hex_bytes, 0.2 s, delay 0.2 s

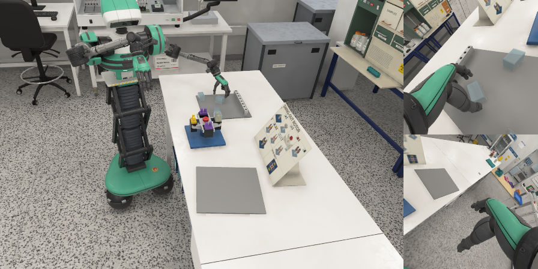R -239 791 1423, 0 100 0, 46 0 -89, 96, tips 15 -12 123, 21 106 124, 4 106 125, -13 107 122, -28 104 102. L 192 1168 1985, -9 98 -18, -89 0 45, 74, tips 15 -2 124, 24 -92 126, 6 -92 126, -10 -41 66, -21 -39 60. Base. Camera 1245, 3 61 79, 100 -5 0

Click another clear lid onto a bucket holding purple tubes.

8008008008008008000008008008008008008008008008008008008008008008007E880086A8008008006068027D58007FF8268007FF831800800800800800800800800800800
